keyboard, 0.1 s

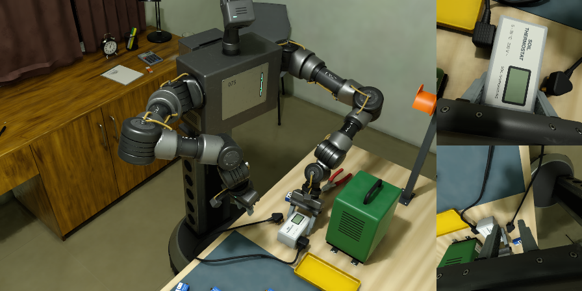R 82 1006 931, 21 96 21, -72 0 69, 32. L 281 1171 998, -28 87 -40, -80 2 60, 70. Base. Camera 1187, 0 63 78, 100 0 0

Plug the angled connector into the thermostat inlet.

R> r1 L> x8
